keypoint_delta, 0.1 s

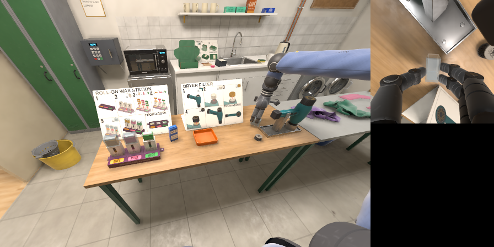R 478 510 679, 0 100 1, -56 1 -83, 26, tips 0 -24 176, 15 24 178, -15 24 178. Base. Head -8 39. Camera 559, 0 63 78, 100 1 0

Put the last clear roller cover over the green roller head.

R500492500491500488508500513t500508497i500494498m500493498 B500500500
